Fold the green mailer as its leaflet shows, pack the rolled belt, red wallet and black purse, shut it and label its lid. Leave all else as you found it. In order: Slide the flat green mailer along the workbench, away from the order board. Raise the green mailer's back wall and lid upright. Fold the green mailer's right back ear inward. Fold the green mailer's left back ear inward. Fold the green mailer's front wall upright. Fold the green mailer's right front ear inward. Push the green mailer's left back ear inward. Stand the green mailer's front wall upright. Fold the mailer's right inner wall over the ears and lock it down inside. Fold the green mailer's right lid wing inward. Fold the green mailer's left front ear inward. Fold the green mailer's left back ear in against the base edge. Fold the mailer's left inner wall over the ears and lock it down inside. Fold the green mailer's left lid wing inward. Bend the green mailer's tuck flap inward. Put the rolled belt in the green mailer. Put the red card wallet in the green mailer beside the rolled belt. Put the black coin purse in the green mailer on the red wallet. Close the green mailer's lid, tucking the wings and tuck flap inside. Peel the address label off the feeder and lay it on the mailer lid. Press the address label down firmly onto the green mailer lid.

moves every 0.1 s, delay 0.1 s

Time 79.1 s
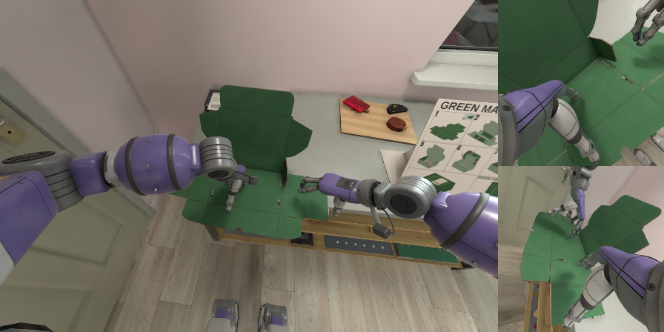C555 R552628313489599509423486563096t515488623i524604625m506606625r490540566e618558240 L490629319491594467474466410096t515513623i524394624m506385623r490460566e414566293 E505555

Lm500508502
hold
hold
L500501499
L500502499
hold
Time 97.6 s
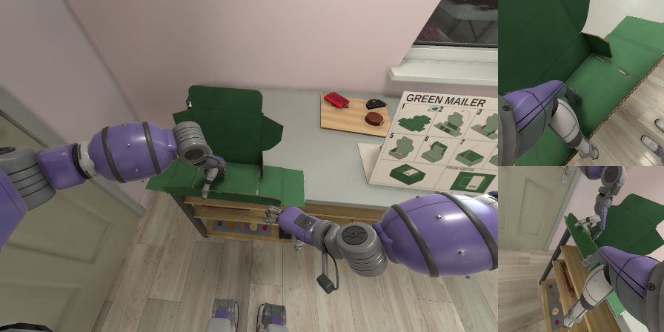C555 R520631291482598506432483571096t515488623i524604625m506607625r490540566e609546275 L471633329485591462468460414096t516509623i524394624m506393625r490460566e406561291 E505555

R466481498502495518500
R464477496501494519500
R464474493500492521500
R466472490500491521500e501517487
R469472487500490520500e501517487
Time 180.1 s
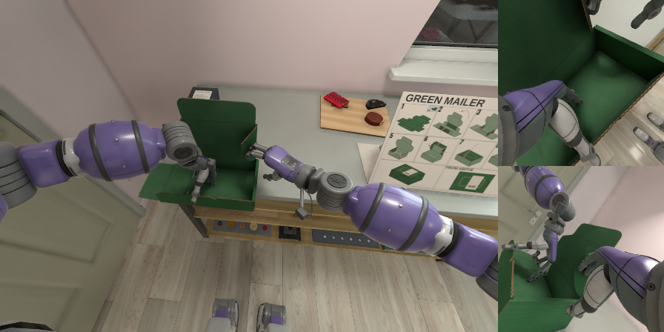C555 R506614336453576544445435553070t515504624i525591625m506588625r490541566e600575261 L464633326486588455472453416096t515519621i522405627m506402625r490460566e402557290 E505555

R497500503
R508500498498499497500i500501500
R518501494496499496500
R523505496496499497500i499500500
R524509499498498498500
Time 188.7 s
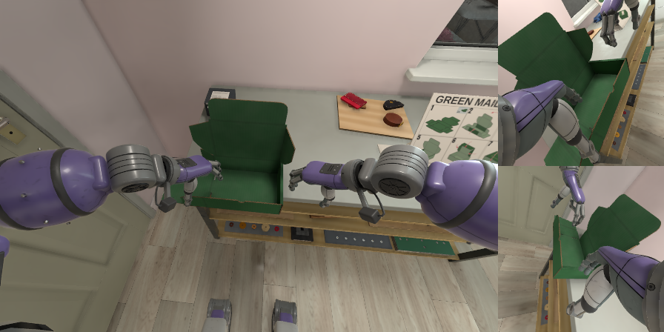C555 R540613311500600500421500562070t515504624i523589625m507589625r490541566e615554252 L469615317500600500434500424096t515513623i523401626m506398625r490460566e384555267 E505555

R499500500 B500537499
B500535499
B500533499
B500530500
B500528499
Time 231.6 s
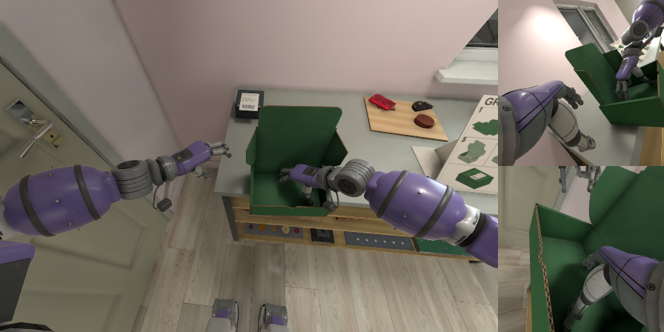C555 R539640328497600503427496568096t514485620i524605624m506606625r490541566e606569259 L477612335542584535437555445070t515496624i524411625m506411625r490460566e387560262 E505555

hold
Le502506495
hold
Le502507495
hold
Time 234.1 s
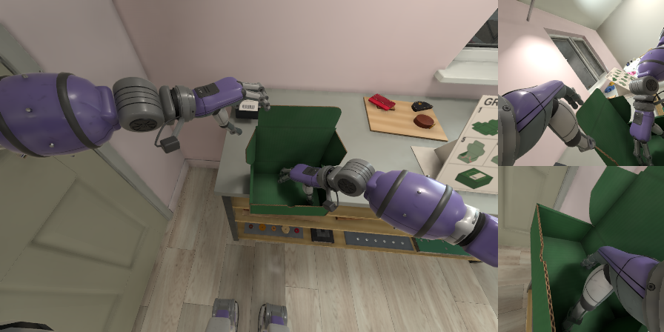C555 R539640328498600503427496569096t515484622i524605624m506608625r490541566e606569260 L501571339555579527429561465070t515496624i524411625m506411625r490460566e391537286 E505555

Rt501507502
Rt501507502m499499501 Lt502499500i500498500
Rt501508502m499498501 Lt525485500i501488498m500492501r500501504
Rt501508503m499497502 Lt550460490i502468490m500477501r499496526
Rt501509503 Lt554436472i502460483m499456492r496461552
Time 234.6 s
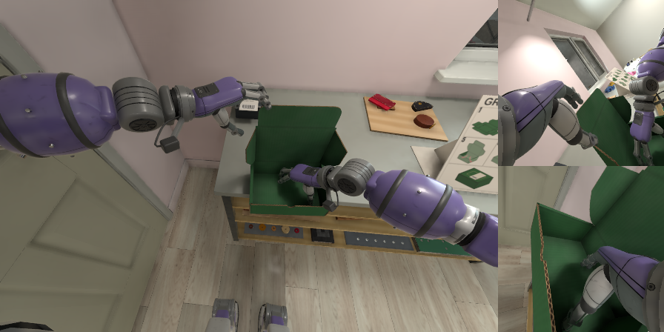C555 R539640328498600502427497569096t515485622i524605624m506609624r490541566e605569260 L501571339555579527429561465068t540482625i525398623m506402627r490461573e391537286 E505555

Rm499496502 Lt528424456i502462478m498451482r493408536
Rt501509503 Lt492434457i501479485m498466482r493401505
Rt501510503m499496502 Lt481460474i500491492r496431479
Rm499495502 Lt489486490i500496495m500491491
Rt501510503 Lt493496499i500496495m500493493r500494493
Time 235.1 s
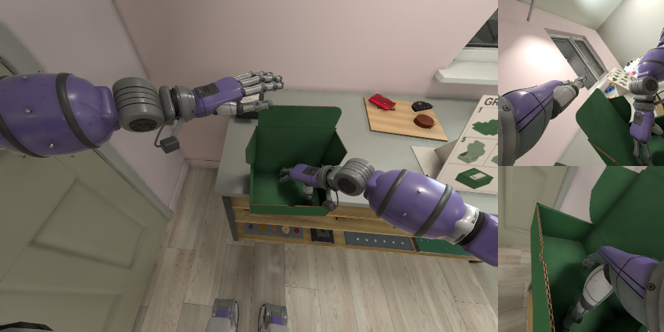C555 R539640328498600502427497569096t515486622i524605624m506609625r490541566e605569260 L501571339555579527429561465027t560398575i526360601m504352608r482356599e391537286 E505555

Rt501510503m499494502 L504503503t496498500
Rt501510503 L514509506
Rt501510503m499493503 L524515510499500501500i500499499
Rt501510503 L533520514499500502500
Rt501510503 L537524515t501500500
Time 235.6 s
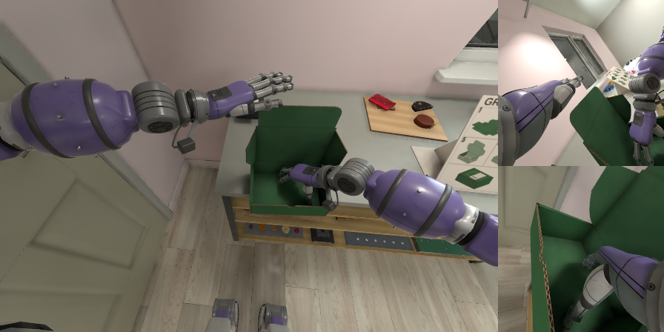C555 R539640328498600502427497569096t515488623i524605624m506608625r490541566e606569260 L510577343554580526428560465029t556396575i527357597m504347602r482355597e399545293 E505555

Rm499493502 L533526512500500501500
L524524506500500501500
L510519496t499500500e509517499
Rm498492502 L502514486t498499500e499517491
L500510479500500499500e495519485
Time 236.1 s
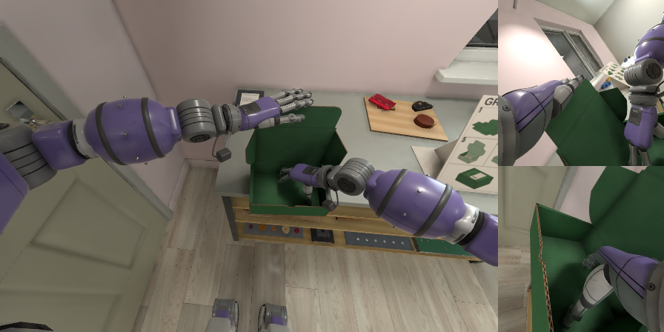C555 R539640328498600502427497569096t515488623i524605624m506607625r490541566e605569260 L520588342553581526427559465030t557397574i527357597m504347602r482355597e408556295 E505555

L500508477501500498500t500499500e495521482
L501508476502501496500t500500499e495524479
L502510476502501494500t501500500r500501501e496527477
Rm499492502 L503514477503501493500t499500500r500501502
Rt501508502 L503518477503501493500r500501502
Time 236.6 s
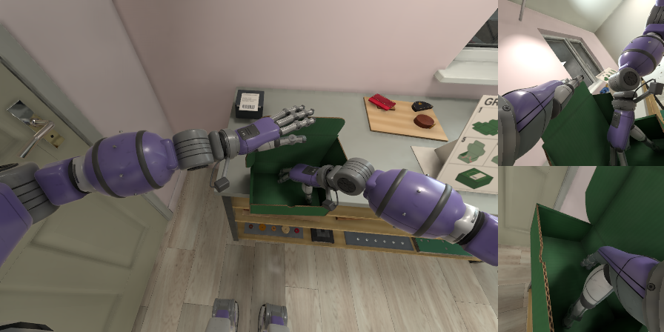C555 R539640328498600502427497568096t515488623i524605624m506607625r490541566e605569260 L521591329560574529433567469030t557397574i527357597m504346601r483354595e406569284 E505555

Rm499491502 L503522479502502493500r500501502
L503527484501502494500t498499500r499502503
L502533492499502497500t498499500
L501537500497502499500t499500500
Rm500490502 L501534506497502500500t501500500r497505507
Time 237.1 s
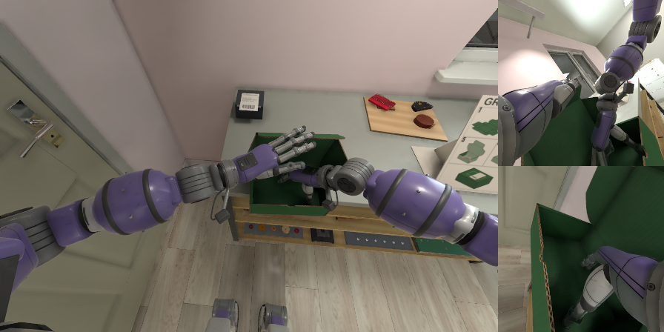C555 R539640328498600502427497568096t515488623i524605624m506607625r490541566e605569260 L523602321567567530438574475029t555396574i527357597m504347602r483351592e407579273 E505555

Rt501508502 L501528510497502500500t501500500r498506508
Rt501508502 L501522516498503501500r498507508
L501512513498502501500r499505506
L500499498498500500500t501501500r499504504
Rm499490502 L500486485498498500500r500504505
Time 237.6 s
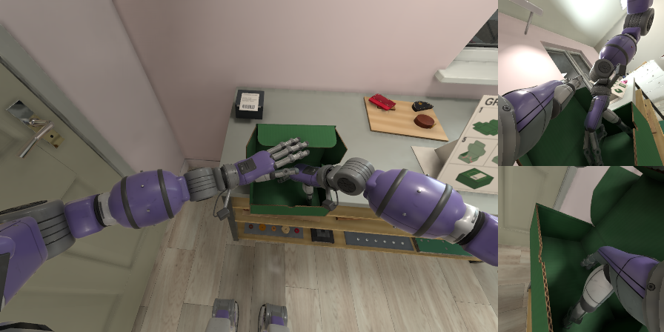C555 R539640328498600502427497569096t515488623i524605624m507607625r490541566e605569260 L523609324568568527437574475029t556396574i526357597m504347602r482356598e409579275 E505555

L501472484499497501500t499500500r500504504
L501464490t499500500r500503503
L501466496500499500500r500501501
L500476499500499500500r500498498
L500489500r501496496
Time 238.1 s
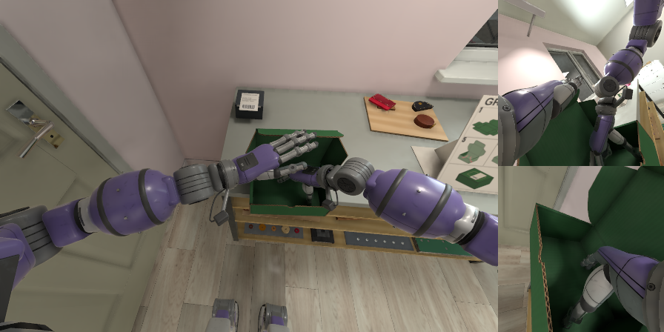C555 R539640328498600502427497569096t515488623i524605624m506607625r490541566e605569260 L523594319567568530437573473030t555396574i526357597m504347602r481359602e406578273 E505555

Lr501497496
Lr501498497
Rt501507502
Lr500499499
hold
Rt500507502m499490503
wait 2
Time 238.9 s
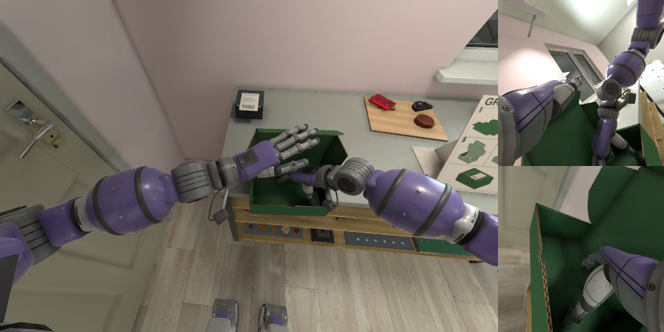C555 R539639329498600502427497569096t515488623i524605624m506606625r490541566e605569260 L523593319567568530438573473030t555396574i526357597m504347602r482355597e406577273 E505555

R502502497 L490495504
R503495497497501498500m499490502 L477489508
R505493500498503498500 L466485511499499502500
R506493502499506499500t500497499m500499500 L462486512497498505500
R508497502499507500500t500494498m501507498 L462491513494495509500
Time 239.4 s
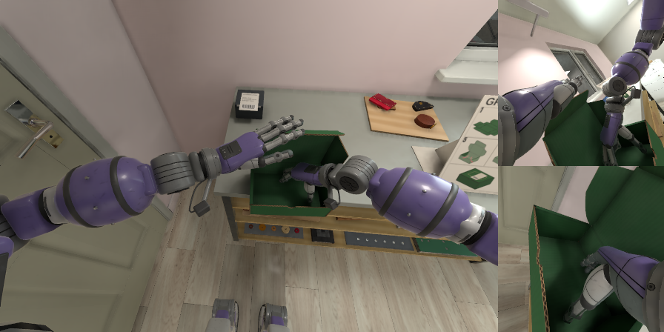C555 R541637328500600501430500572092t515494625i524605624m505597628r490541566e607568259 L510587323564571529436570470030t555396574i526357597m504347602r482355597e395565274 E505555

R509500503499508500500m501509498 L465497514493493513500
R510502506500507500500 L467500515492493515500
R509501509500505500500 L467501515491493515500
R511501513 L467502514491492514500
R513500518500502500500e499494510 L469504511491491514500
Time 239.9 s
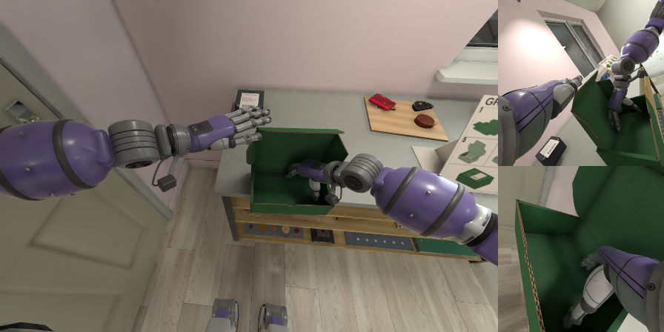C555 R546637332500600500438500579096t516488623i524605624m507606626r490541566e607568259 L491587330540588525426547452030t555396574i526357597m504347602r482355597e386545276 E505555

R515501521500502500500 L472511507491490513500
R515501522 L475517502491489511500
R515501521500501500500 L478521499491488509500
R515500521500502500500 L480522497492488508500
R515500521500502500500 L480523496492488508500
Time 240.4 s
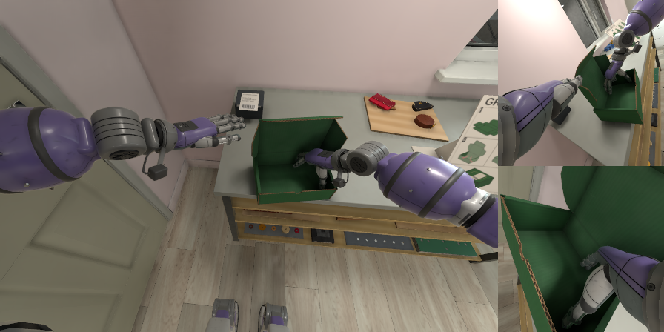C555 R554637343500600500440500580096t516488623i524605624m507606626r490541566e605566264 L477596331518597515431524431030t555396574i526357597m504347602r482355597e385543274 E505555

R516500522 L479524496491487509500
R515501521500501499500 L479524496491487508500
R512500517500502500500 L481523497492488508500
R503492503 L484519497494490507500e502501503
R494483489500500500500 L489514498495492505500
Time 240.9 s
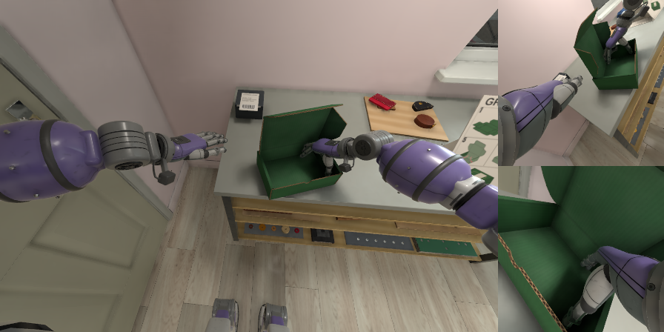C555 R560636352500600500442500582096t516488623i523605624m507606626r490541566e603565268 L466608328502600502447503416030t555396574i526357597m504347602r482355597e385545273 E505555

R492472484500499499500 L494507499
R495463485500498500500 L498503499499499501500
R500459483
R507463477500500500500t500499500
R518473469499503500500
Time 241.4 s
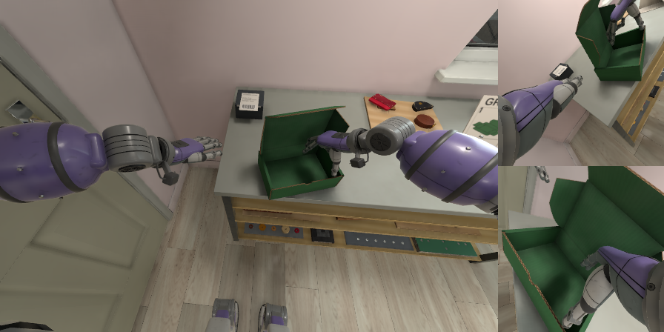C555 R559617342500600501441500581096t515488623i523605624m507606626r490541566e612557261 L464610328500600500450500413030t555396574i526357597m504347602r482355597e385545274 E505555

R528482463499507500500
R533489461499511500500
R532492466500514501500
R530496473500517501500
R526498480499519500500
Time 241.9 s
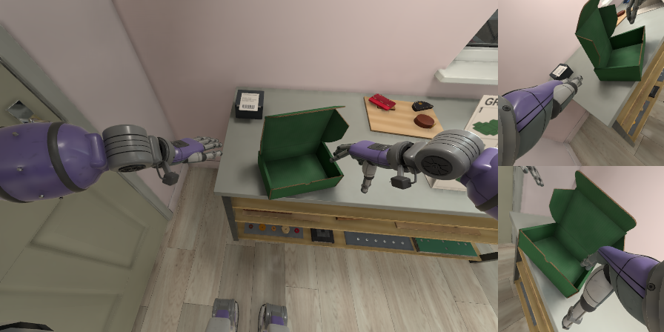C555 R574611325500600501460499592096t516487623i523606624m507606626r490541566e623544241 L464610328500600500450500414030t555396574i526357597m504347602r482355597e385545274 E505555

R525500483499519500500
R525500483500519500500
R525500483500520500500
R524499483500519500500
R524499483499519500500
